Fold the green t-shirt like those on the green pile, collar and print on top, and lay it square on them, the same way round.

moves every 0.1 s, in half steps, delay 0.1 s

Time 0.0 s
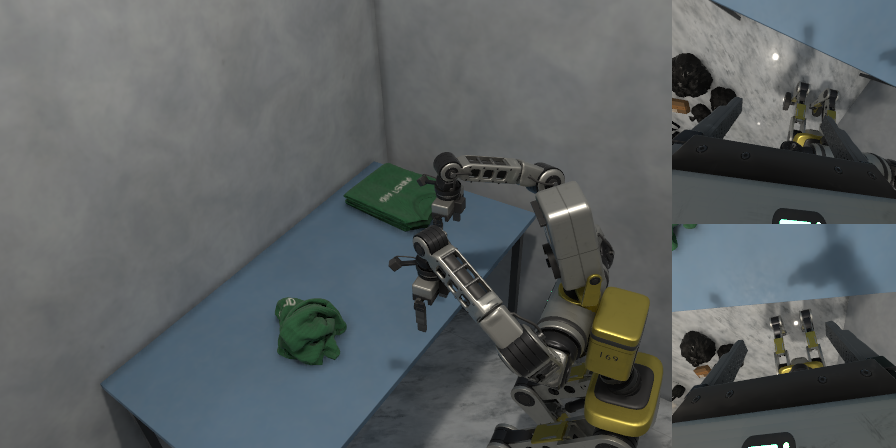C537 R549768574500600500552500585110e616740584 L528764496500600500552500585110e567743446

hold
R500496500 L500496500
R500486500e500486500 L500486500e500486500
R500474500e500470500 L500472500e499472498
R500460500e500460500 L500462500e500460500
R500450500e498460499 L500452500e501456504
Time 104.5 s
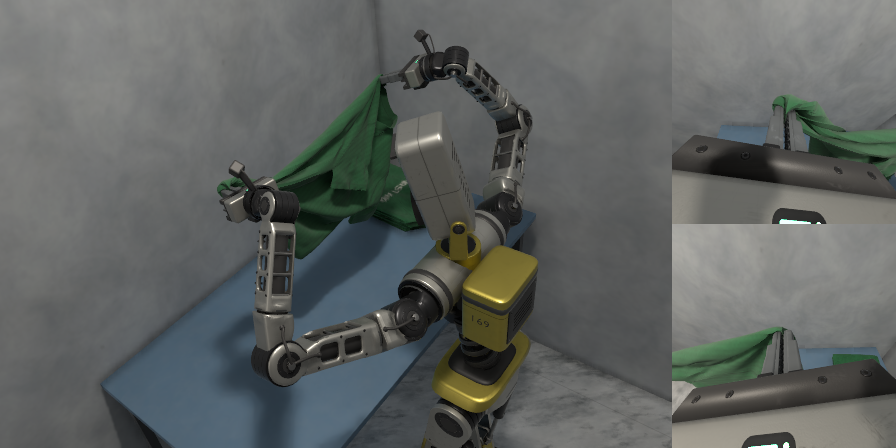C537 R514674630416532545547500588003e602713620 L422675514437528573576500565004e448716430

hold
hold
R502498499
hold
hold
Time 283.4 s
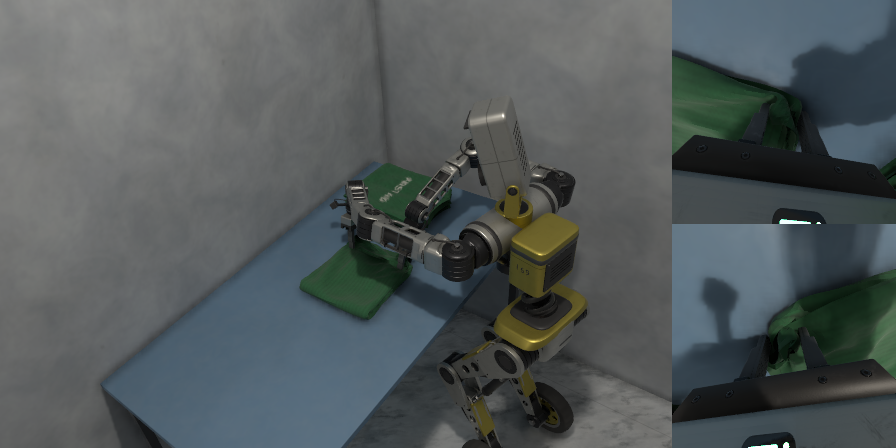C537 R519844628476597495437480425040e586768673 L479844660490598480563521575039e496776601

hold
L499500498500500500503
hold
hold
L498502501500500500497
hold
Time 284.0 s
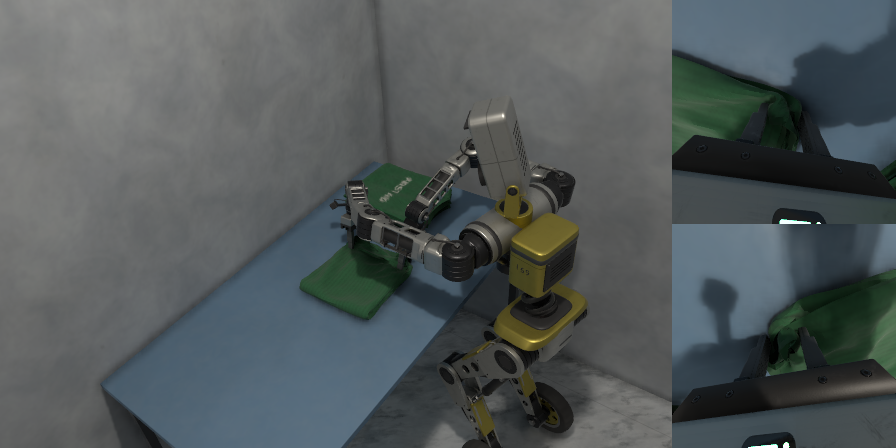C537 R519844628475597495437480425040e586768673 L478844660490598480563521575042e496776601

hold
hold
R497500497496500501493 L499500498499500502494
R495500495495500504490 L497500497495500504490
R495500495493500506494 L496500495493500506500
R496500495491500507490 L496502495493500506490
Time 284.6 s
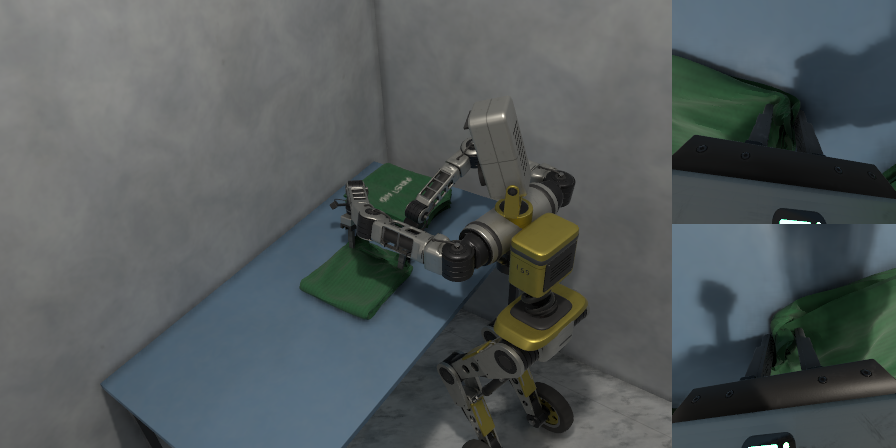C537 R518844627474596493438478425030e586769674 L478844660489597479562524575030e496776602

R496500495491500507500 L495500495491500507490
R496500493490500509496 L495502495490500509497
R494500493488500510500 L495502495488500510500
R496500495490500509495 L496500495490500509493
R497500497493500506500 L496500495493500506500
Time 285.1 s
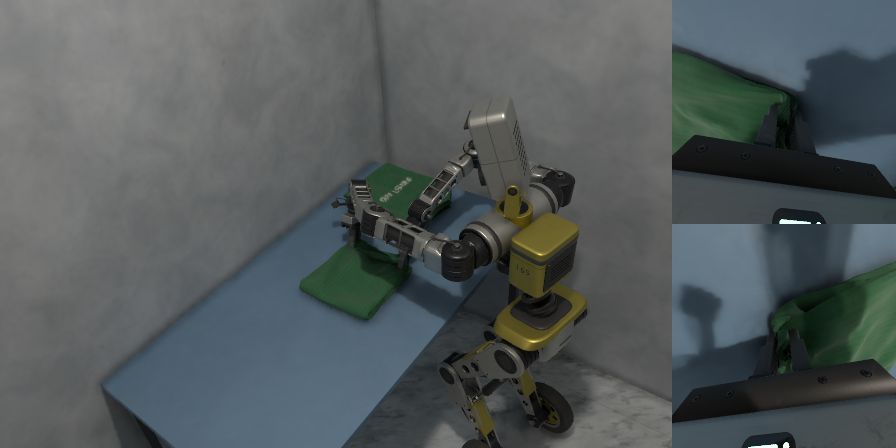C537 R517844626467593484440466428017e589771677 L477844658482594470560534572018e500777606

R496500495495500504496 L496500495499500502496
R495500495 L495500495500500500500
R497500497 L495500495
R497500497 L497502497
hold
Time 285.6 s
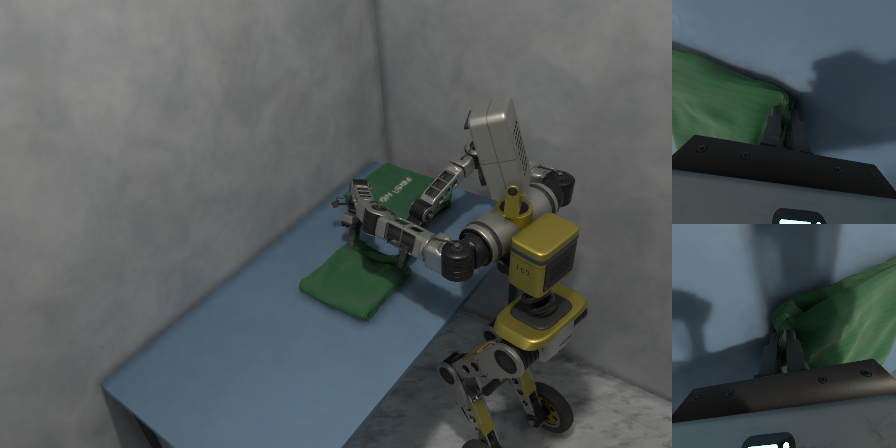C537 R516844625464591481441462429008e590773678 L476844657479592468559538571010e500776606

hold
L500502500500500500495
L499502498500500500495
hold
L500504500
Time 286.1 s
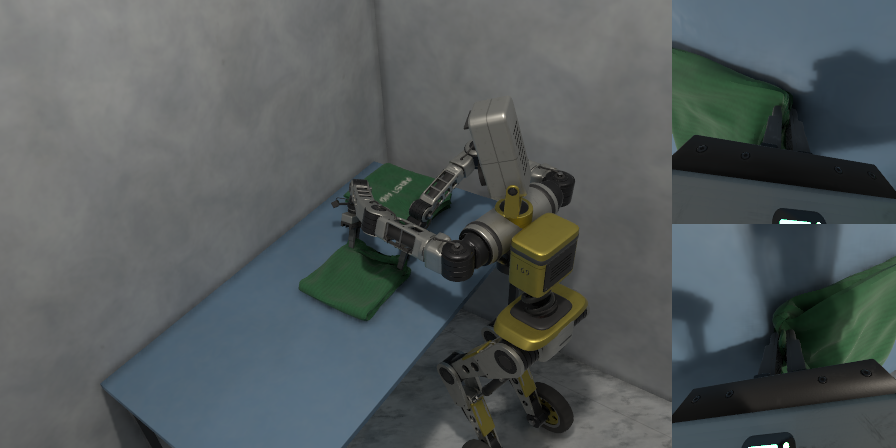C537 R516844624464591481441462429008e590773678 L476843657479592468559538571008e500776606

hold
hold
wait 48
R500482500503500497500 L500486500503500495500
R499464498507500494500 L500468500506500492500
R499456496509500493495 L500456500508500491500
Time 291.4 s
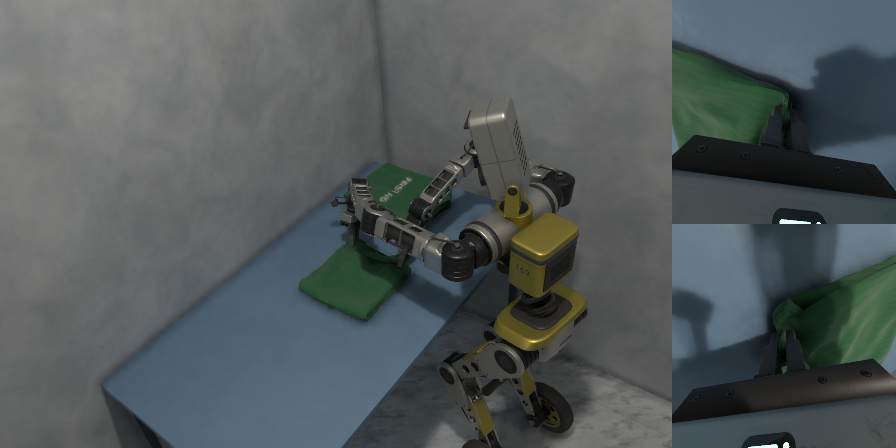C537 R516841624465592482440464428008e590772678 L476841657481593469560536572008e499776605

R499456498509500495500 L500456500507500494500e487468485
R499456498509500495500 L500456500507500494500
R499456496509500493500 L500456500508500491500
R498458499509500493500 L499456498508500491500
R498458499507500494500 L500456500507498494500
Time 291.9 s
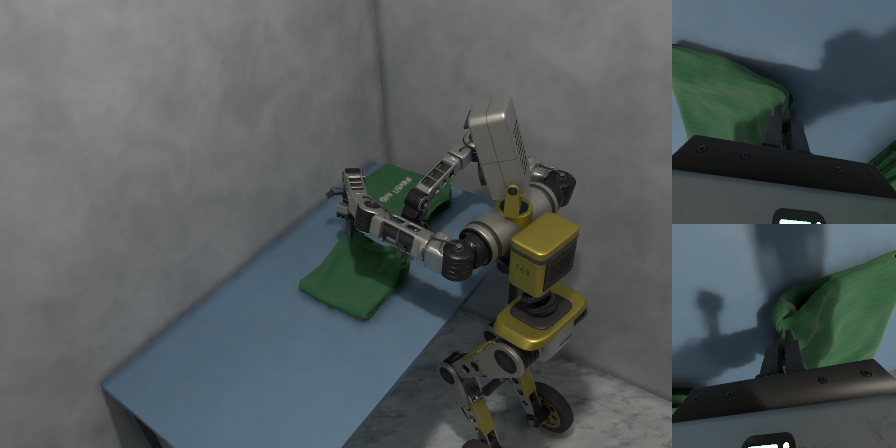C537 R516829624471595490439473426006e587763674 L476829657488596476562527574008e495768600

R499456498507500494500 L500456500507498494500
R501460498509500495500 L500458500506500492500
R499476498 L499476498
L500492500
hold
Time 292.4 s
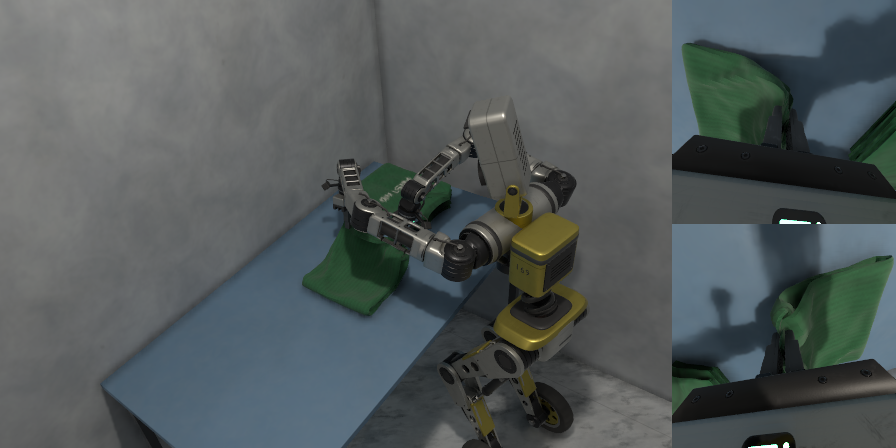C537 R516820623474596496438480424006e586756670 L476820656492598480563520575008e493763597

hold
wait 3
L499502498
hold
hold
hold
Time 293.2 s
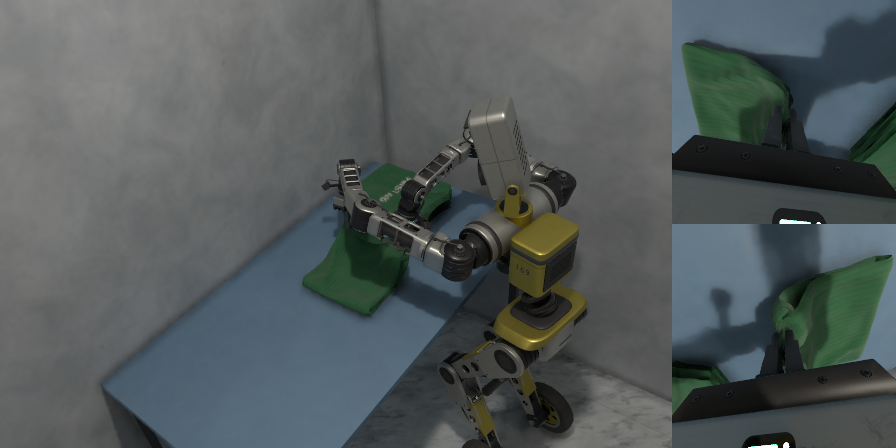C537 R516820623474596496438480424006e586756670 L476820656492598480563520575008e493763597

R500498500e501492498 L500498500
R500492500e501484496 L500492500e500490500
R502480499e499476498 L500478500e500476500
R502466499e499466498 L501464502e500464500
R500454500e499458498 L501456502e500458500
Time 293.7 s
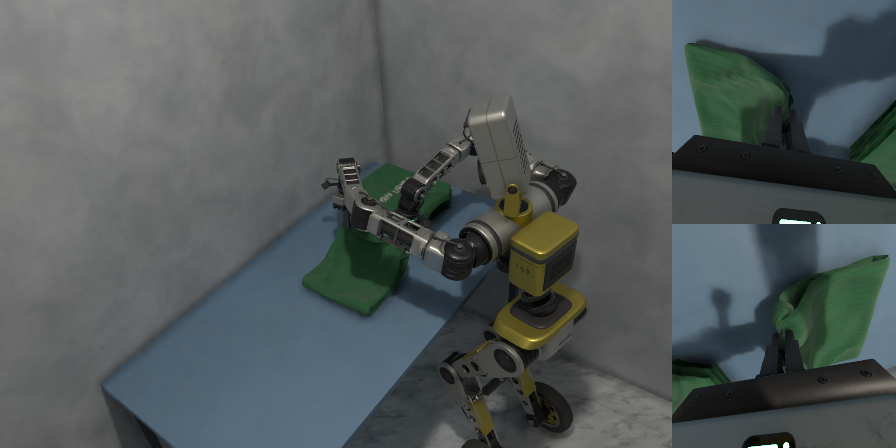C537 R516818623474596496438480424006e586753670 L476818656492598480563520575008e493761597

R500446500e499452498 L500446500e499452498
R500448500499500498500e499452498 L500448500e499450498
R500452500e499454498 L500452500e499452498
R500454500e500454500 L500454500e499454498
R500454500e500454500 L500454500e499454498
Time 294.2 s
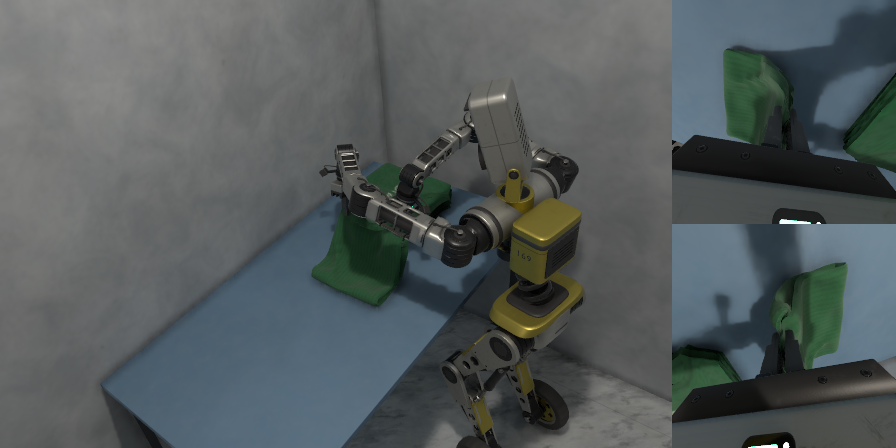C537 R516804623475597495437480425006e586740670 L476805656492598480563520575008e493748597

R500456500e500456500 L500456500e500456500
R500456500e500456500 L500456500e500456500
R500456500e500456500 L500456500e500456500
R500460500e500456500 L500458500e499456498
R500468500e498460501 L500468500e498460499
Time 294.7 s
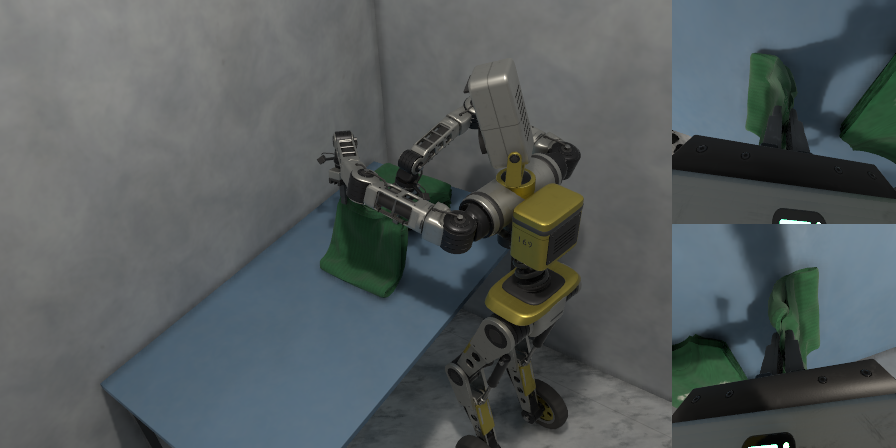C537 R516792623475597495437480425006e586728670 L476792656492598480563520575008e493736597

R500482500 L500482500e499476498
hold
hold
hold
hold
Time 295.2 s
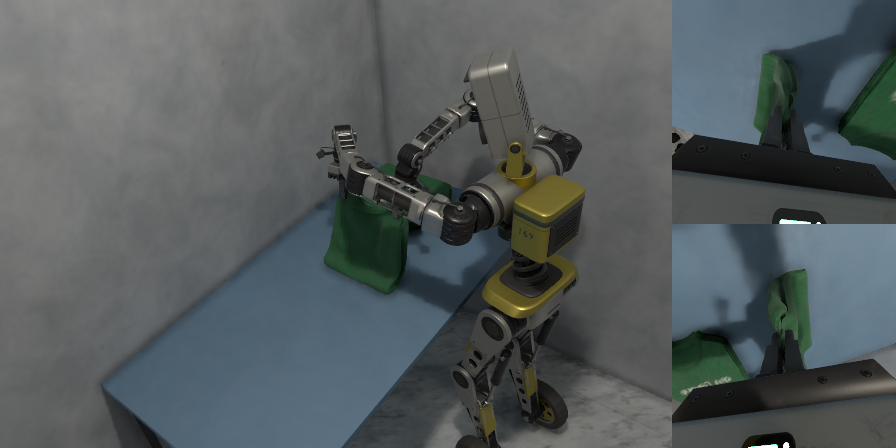C537 R516788623475597495438480425006e586723670 L476788656492598480563520575008e493730597

hold
hold
R514482513507494496500 L505482503507492494500
R526466524514488492500 L510466506514486490500
R529458529518484489500 L512458505517484487500
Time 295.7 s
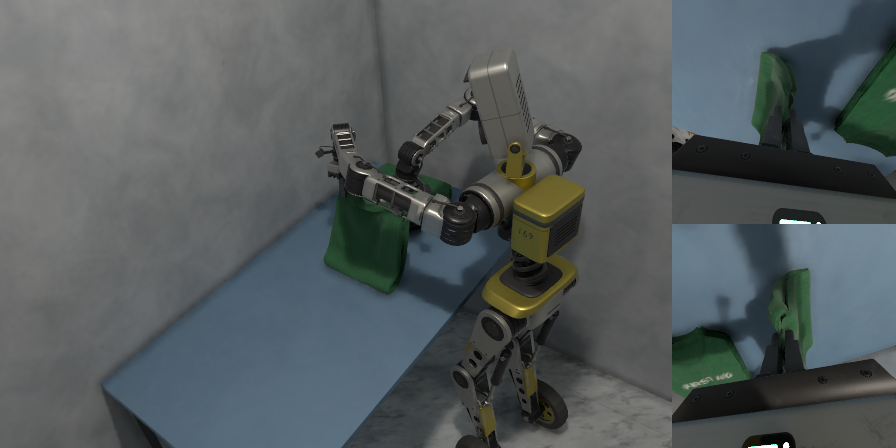C537 R517785625477597498439484422006e586722670 L476785657496598483560516578008e493730596

R529458529518484489500 L512458505517484487500
R527458530518484489500 L512458505517484487500
R529460529518484489500 L512458505515484487500
R529460529518484489500 L512458505515482485500
R528460532518484489500 L512460507515482487500
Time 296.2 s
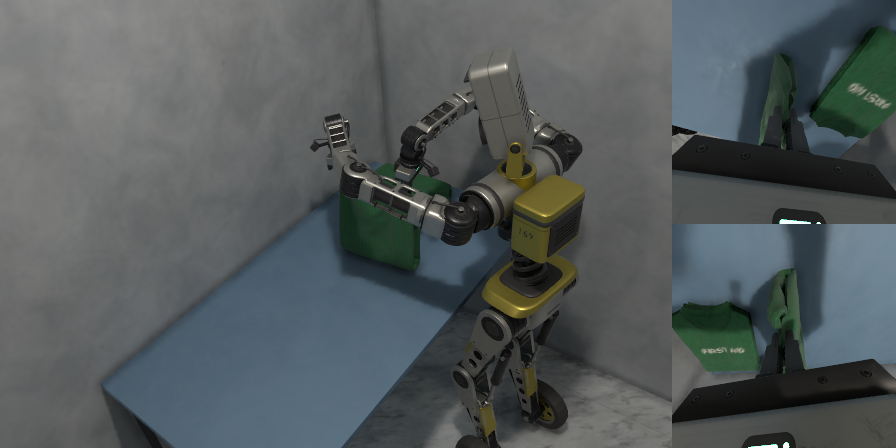C537 R525775632485598510450501413006e590714670 L479775658507600497550499587008e489726589

R524468539518482489500 L511468509518482489500
R522476548518480491500 L512476513518480491500
R521480552519478493500 L512480513519480493500
R522480554519478495500 L515480515519480493500
R521478552519480495500 L515478515516478491500
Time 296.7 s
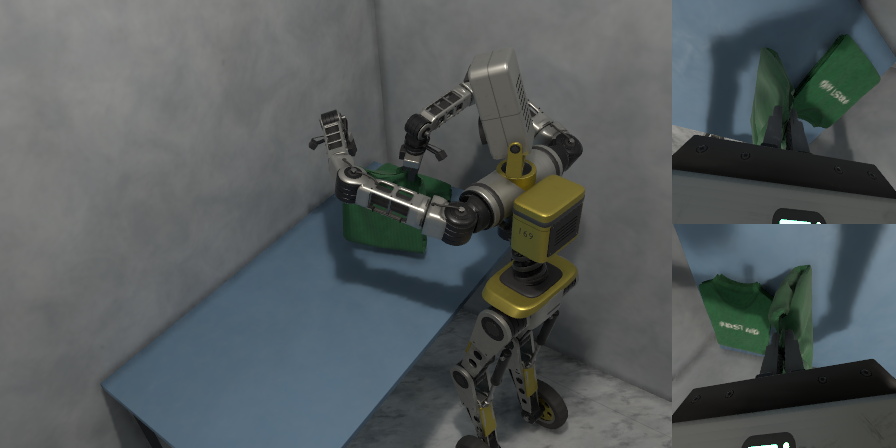C537 R532767645490596525469521407006e596708671 L483767661516597517531478593008e486725582

R521478552519480493500 L513478515516478491500
R520478555517480493500 L510478514519480493500
R519478553517480493500 L510478514519480493500
R519478553519480493500 L512478513519480493500
R519478553519478493500 L513478515519480493500
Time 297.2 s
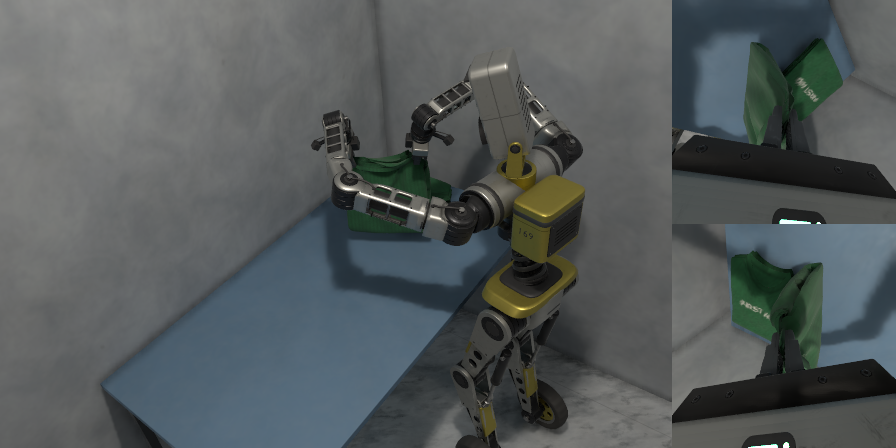C537 R537761660489592539489538408006e604705675 L486761665518592536511462592008e483725576

R519478553519478495500 L510478514519478493500
R519480553519480495500 L511478516517478493500e496492478
R511486559518480497500 L510484522518480497500
R502492566517480501500 L508492529517480501500
R497496570518480503500 L507498533517480501500
